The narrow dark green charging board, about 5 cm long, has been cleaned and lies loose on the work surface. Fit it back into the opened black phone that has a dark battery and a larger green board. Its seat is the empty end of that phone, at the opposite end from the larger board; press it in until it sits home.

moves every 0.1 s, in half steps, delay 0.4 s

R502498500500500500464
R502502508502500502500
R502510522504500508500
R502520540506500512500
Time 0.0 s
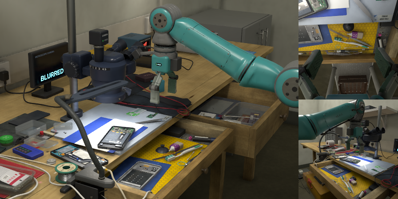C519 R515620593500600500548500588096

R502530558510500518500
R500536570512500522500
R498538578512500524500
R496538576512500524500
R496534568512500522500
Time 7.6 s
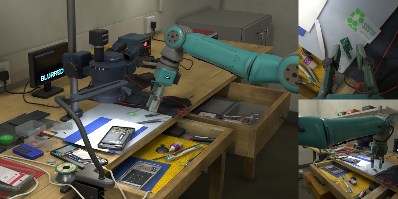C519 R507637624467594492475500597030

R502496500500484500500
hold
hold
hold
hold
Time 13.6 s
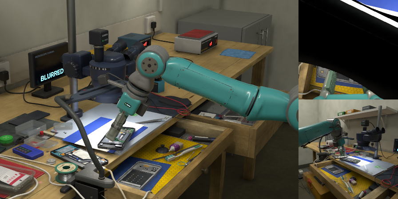C519 R481634560455589510521500598018

R500506500500500500510
R502502500500500500506
hold
R502498500
hold
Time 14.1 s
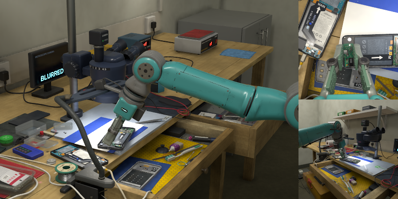C519 R478638560456589510521500598018

hold
hold
hold
hold
hold
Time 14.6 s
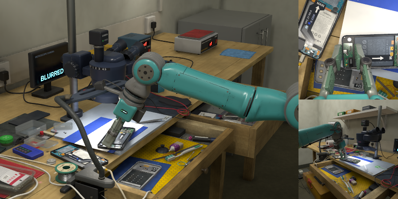C519 R478639560456589510521500598024

R502496498
hold
hold
hold
R504494500
R506492500500500500476
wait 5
R502498500
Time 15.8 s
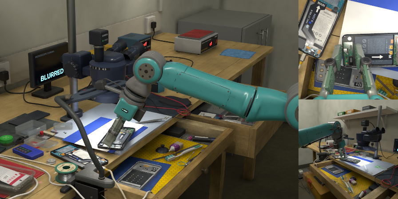C519 R479638560456589510521500598024

R502502500
R502506500
R502508500
R502510500
R502512500
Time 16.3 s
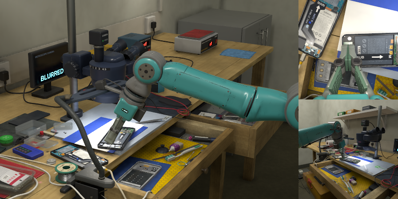C519 R479638560456589510521500598000

R502516500
R502520500
R502524500
hold
hold
